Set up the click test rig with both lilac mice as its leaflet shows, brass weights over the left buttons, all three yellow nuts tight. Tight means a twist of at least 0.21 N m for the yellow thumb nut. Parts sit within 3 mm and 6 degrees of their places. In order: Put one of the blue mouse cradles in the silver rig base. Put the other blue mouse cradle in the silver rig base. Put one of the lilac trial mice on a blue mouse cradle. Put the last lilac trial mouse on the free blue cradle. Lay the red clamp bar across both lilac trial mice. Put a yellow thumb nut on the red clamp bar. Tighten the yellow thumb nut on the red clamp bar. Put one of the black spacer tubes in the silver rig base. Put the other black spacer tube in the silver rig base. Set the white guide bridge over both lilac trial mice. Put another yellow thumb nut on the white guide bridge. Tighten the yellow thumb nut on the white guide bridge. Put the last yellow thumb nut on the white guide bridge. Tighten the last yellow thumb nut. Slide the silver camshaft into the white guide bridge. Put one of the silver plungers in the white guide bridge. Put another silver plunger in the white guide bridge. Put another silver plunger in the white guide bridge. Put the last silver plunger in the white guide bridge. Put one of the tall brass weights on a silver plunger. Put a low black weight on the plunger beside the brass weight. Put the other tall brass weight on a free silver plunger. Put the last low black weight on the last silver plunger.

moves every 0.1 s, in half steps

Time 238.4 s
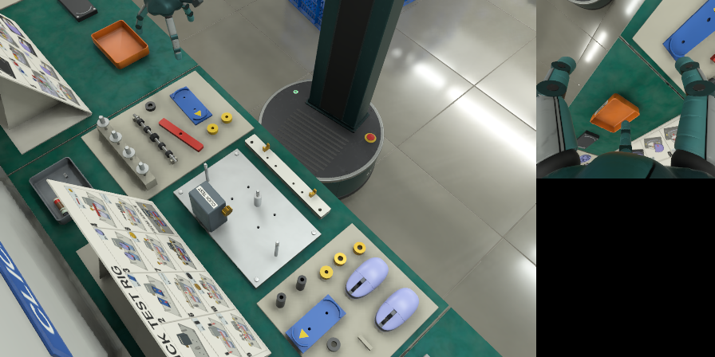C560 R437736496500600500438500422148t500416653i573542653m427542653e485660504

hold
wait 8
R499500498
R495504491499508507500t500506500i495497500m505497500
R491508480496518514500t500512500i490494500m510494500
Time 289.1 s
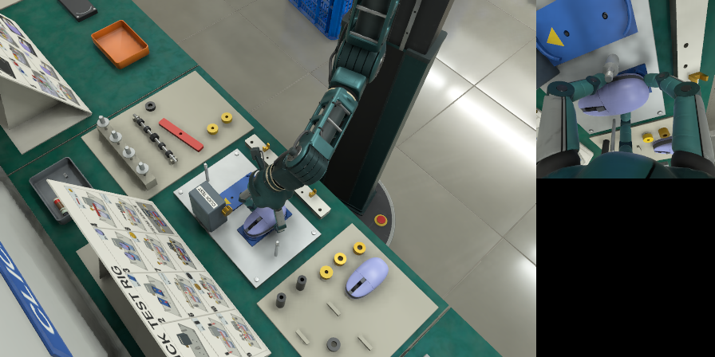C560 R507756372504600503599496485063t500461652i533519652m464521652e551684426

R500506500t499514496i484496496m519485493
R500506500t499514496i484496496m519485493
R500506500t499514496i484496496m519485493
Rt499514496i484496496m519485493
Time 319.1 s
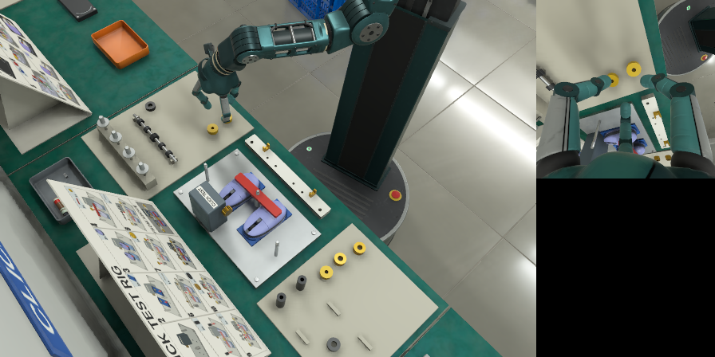C560 R475746443500600500598500479050t500467652i529517653m471517652e556683454

B485500500
hold
hold
R499508498500500496500 B500500500
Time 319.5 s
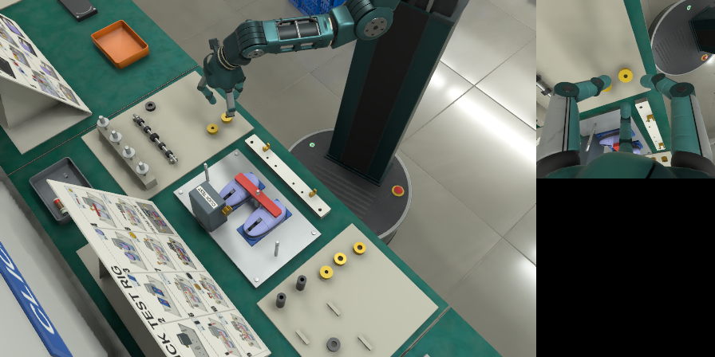C560 R477746445500600500598500479050t500467652i529517653m471517652e558683458

R502512506499500492500
R505514511497500488500
R505512511497500488500
R501510506498500490500
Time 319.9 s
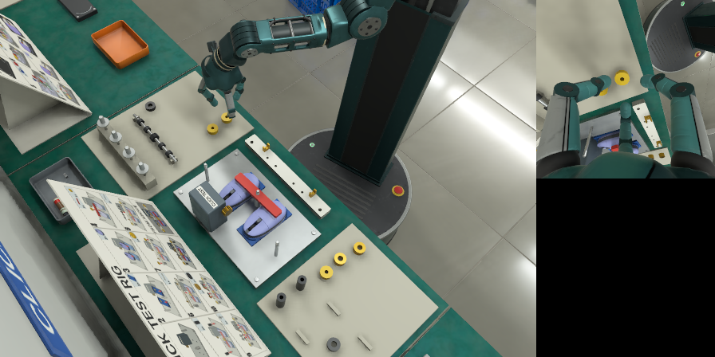C560 R478749447507600498598492479050t500467652i529517653m471517652e555682457

R500510500499500494500
hold
hold
R501498502500500500500
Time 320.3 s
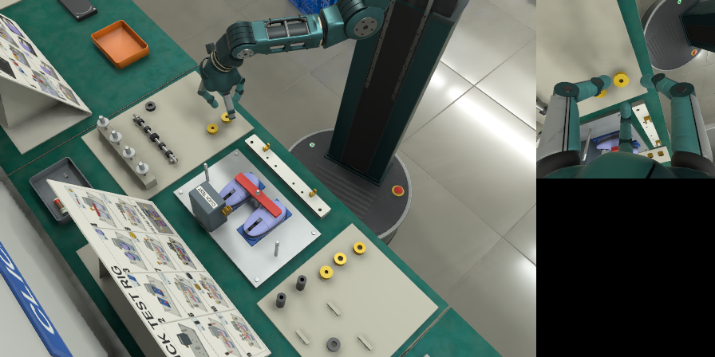C560 R478750446510599498597490479050t500467652i529517653m471517652e553682457

hold
hold
hold
hold
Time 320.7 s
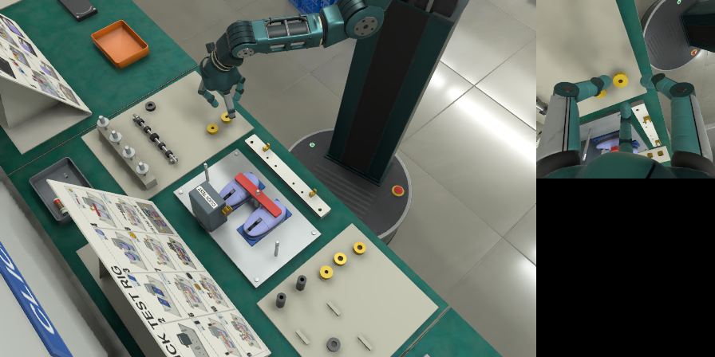C560 R478750447510599498597489479050t500467652i529517653m471517652e553682457

hold
hold
hold
hold
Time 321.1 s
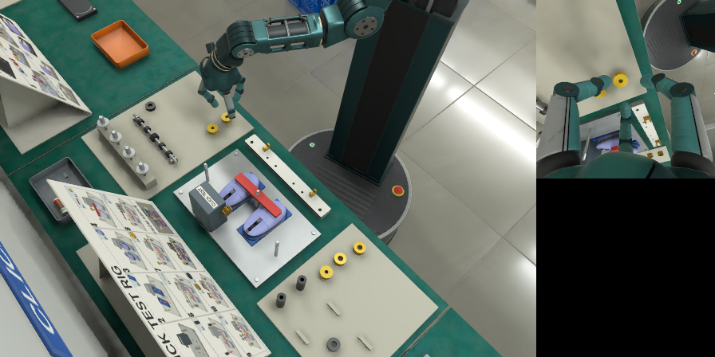C560 R478750447510599498597489479050t500467652i529517653m471517652e553682457

R498512494t500505500i495497500m504498500
R493526490
R494536492m504498500
R498538496t500503499i495497498m504498499
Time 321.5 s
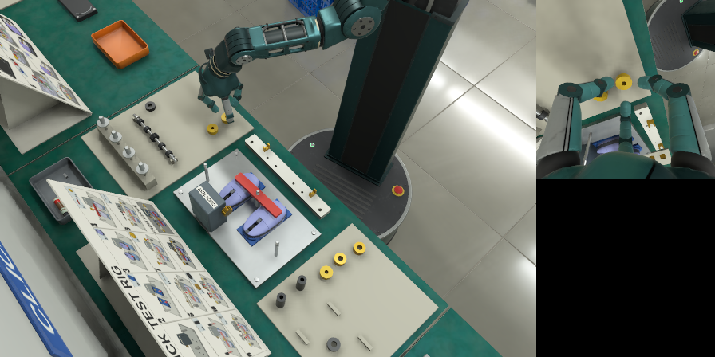C560 R477755445511599498597489479041t500472652i525514653m475515652e551681457

R500532500498500501500t500501500i499500500m501499500
R500524500
R500514500t500499501
R500506500t500499500
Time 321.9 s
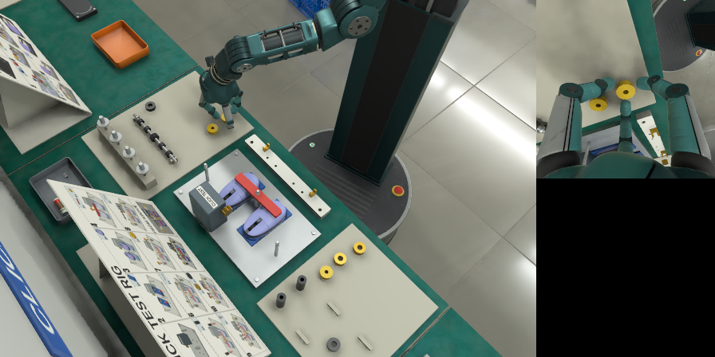C560 R477761445510599498597489480039t500472653i524514653m476514652e550681456

hold
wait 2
Rt500502500i497498500m502499500
Rt500505500i495497500m504498500
hold
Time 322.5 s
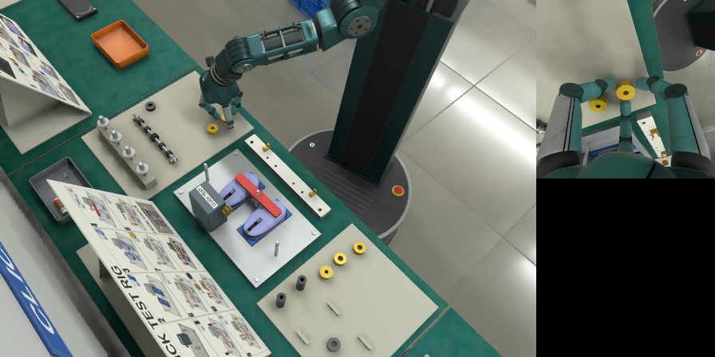C560 R477761445510599498597489480035t500474652i522512653m477513652e550681456

Rt500505500i495497500m504498500
Rt500505500i495497500m504498500
Rt500504500i495497500m504498500
Rt500501500i498499499m501500500
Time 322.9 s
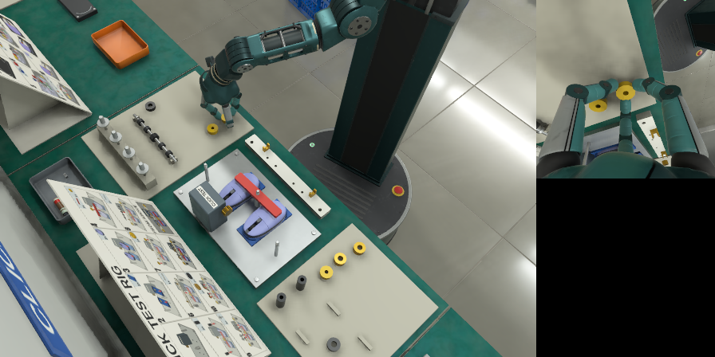C560 R477761445510599498597489480026t500479653i517510653m481511653e550681456

Rt500506497i491495495m508496496
Rt500512494i484491491m515492492
Rt500515492i481489488m519489489
Rt500514493i481489489
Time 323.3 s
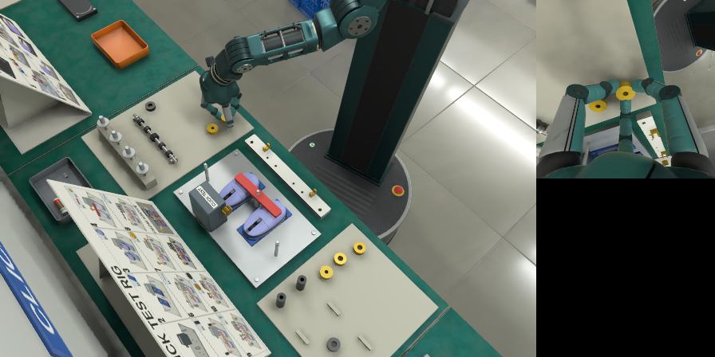C560 R477761445510599498597489480023t500480652i516509652m482511652e550681456

R500498500t500513494
R500494500i482490490
R500488500
R502482499
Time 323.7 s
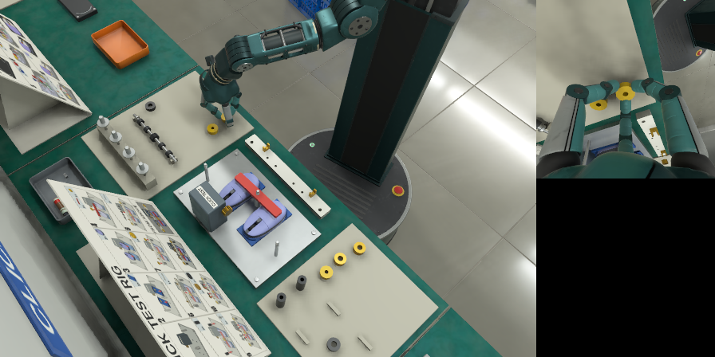C560 R477759445510599498597489480023t500481651i516509652m482511652e550681456

R502478499
R500476500
R498478501
R500482500
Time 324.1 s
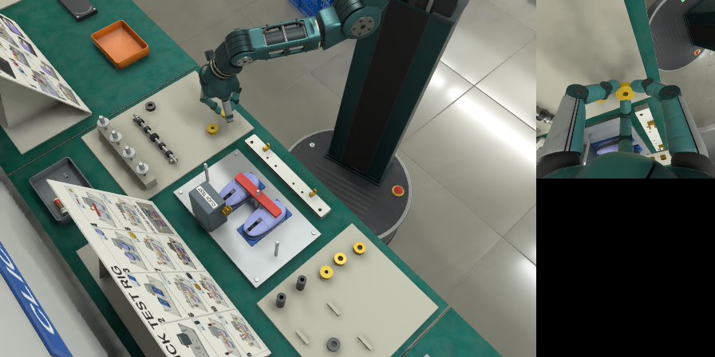C560 R477755445510599498597490480023t500481651i516509652m482511652e552682457

R500490500
hold
hold
R506496484500496500500
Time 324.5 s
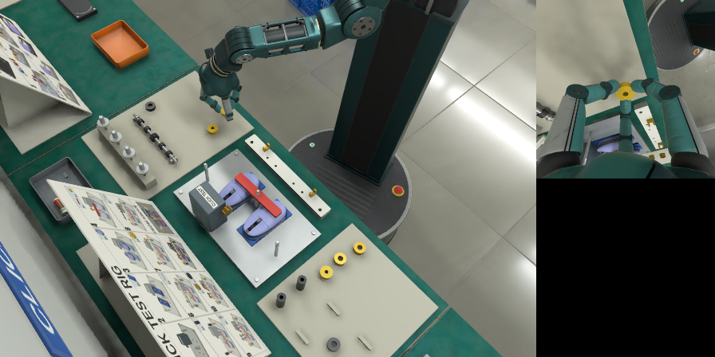C560 R477753445510599498597489480023t500481651i516509652m482511652e552682457

R512492467500492500500
R520488450500486500500
R526484434500480500500
R529480422500474500500
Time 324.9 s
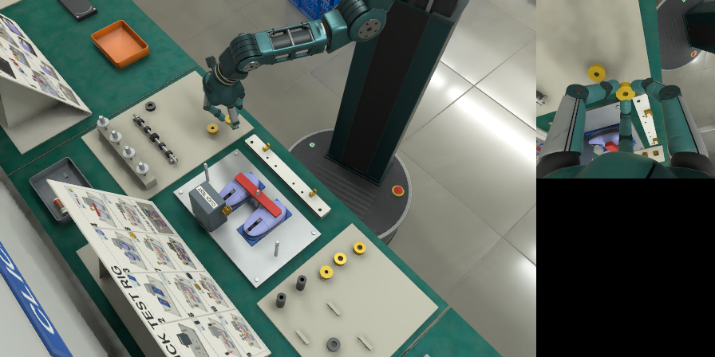C560 R481751435510599499599490490023t500481651i516509652m482511652e554682455

R531478417500470500500
R531480417498466501500
R530480419497466499500
R528480420497466499500
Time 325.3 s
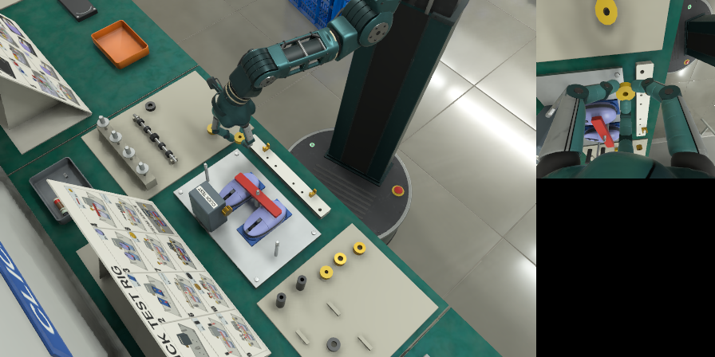C560 R488746417510600501599490514023t500481651i516509652m482511652e557682452

R528480420498466501500
R530480419500468500500i482491490
R531478417499468498500i482491490
R531480415497468499500i482491490
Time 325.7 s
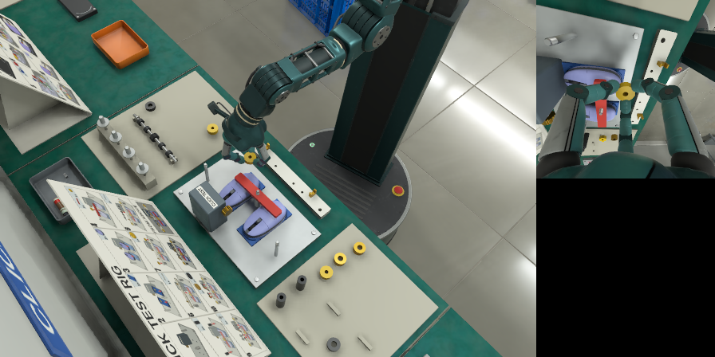C560 R494742399509600504592490538023t500481651i516509652m482511652e556681446

R529484417498472501500i482491490
R527496432500480500500i482491490
R519506448499486498500i482491490
R510512472497492499500i482491490
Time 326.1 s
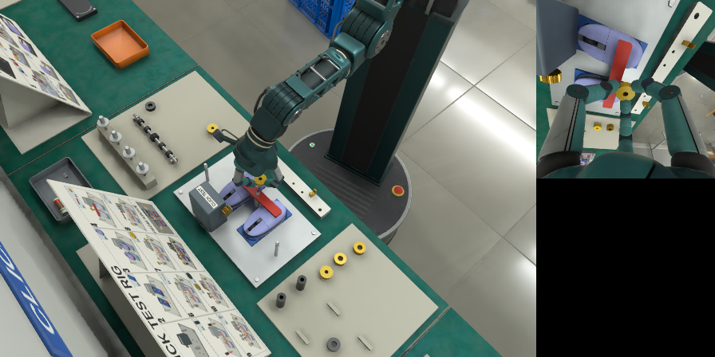C560 R500741384508600505584490553023t500481651i516509652m482511652e554679439

R503512492i482491490m519489489
R501510502i482491490
Ri482491490
Ri482491490
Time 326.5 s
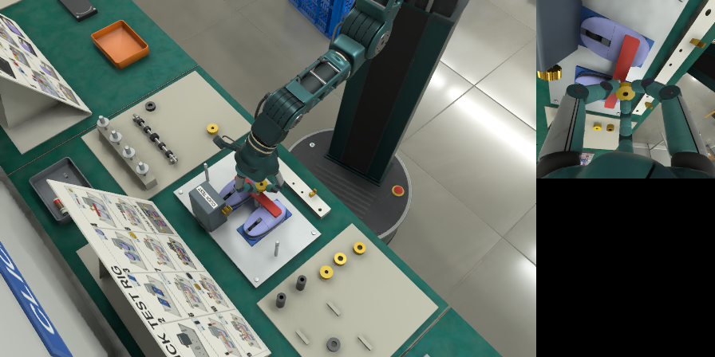C560 R500743383508600504583491554023t500481651i516509652m482511652e554679439

Ri482492490
Ri482492490
Ri482492490
Ri482492490
Ri482492490
Ri482492490
Ri482492490
R499500498i482492490
R495498493i482492490
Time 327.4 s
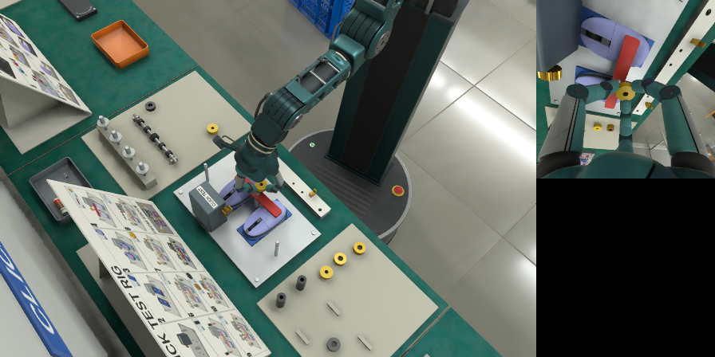C560 R500743382508600504584491554023t500481651i516509652m482511652e554679439

R492498491i482492490
R492500491i482492490
R493500494i482492490
Ri482492490
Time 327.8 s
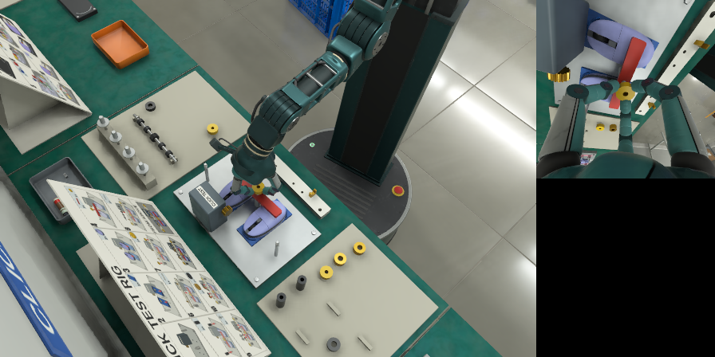C560 R498742381508600504584491554023t500481651i516509652m482511652e552678437

Ri481492490
R500500500i481492490
Ri481492490
Ri481492490
Ri481492490
Ri481492490
Ri481493490
Ri481493490
Ri481493490
Ri481493491
R500502500i481493491
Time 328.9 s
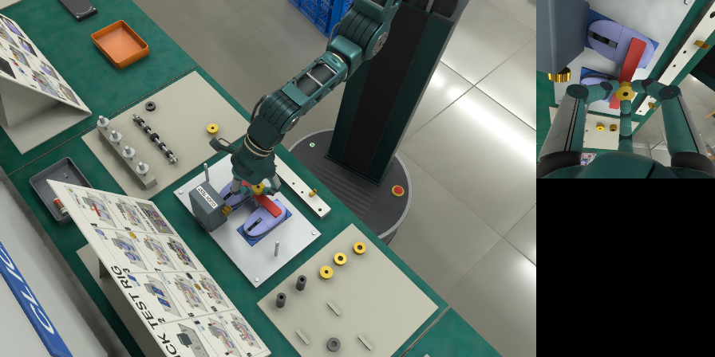C560 R498743381508600504584491554023t500481651i516509652m482511652e552678437

R500504500i481493491
R500504500i481493490
R500504500i481493490
R500504500i481493490
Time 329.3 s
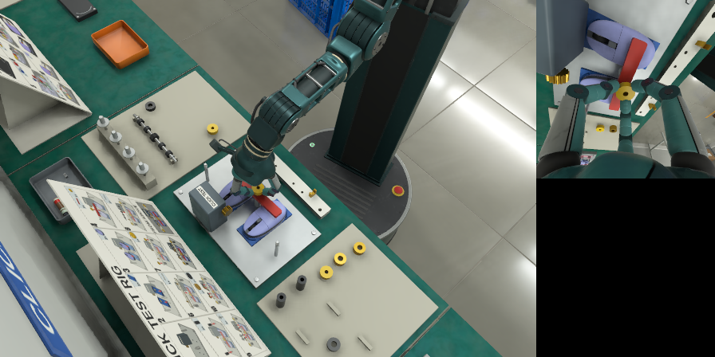C560 R498744381508600504584491554023t500481651i516509652m482511652e552678437

R500506500i481493490
R500508500i481493490
R500510500500502500500i481493490
R500506500498510501500i481493490
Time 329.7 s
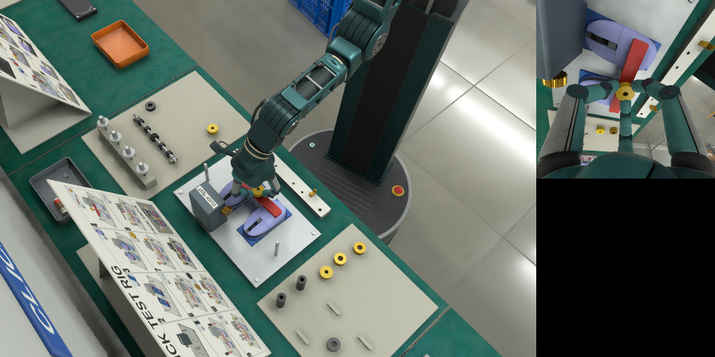C560 R498745381508600504584491553022t500481651i516509652m482511652e552678437

R500502500500524500500i481493490
R503502501500548500500i481493491
R503502501500572500500i481493491
R503502501502592499500i481493491
